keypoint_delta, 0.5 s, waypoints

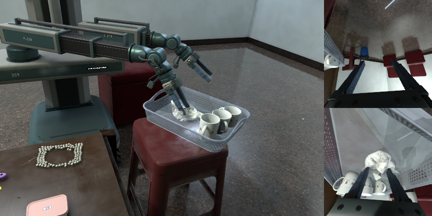R 121 481 842, 53 83 -19, 33 0 94, 52. L 253 428 1081, 77 60 -21, 27 0 96, 80. Camera 584, 3 50 87, 100 -6 0

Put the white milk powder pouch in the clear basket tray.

R501494500498499495501499504 L500492500500500500500500500
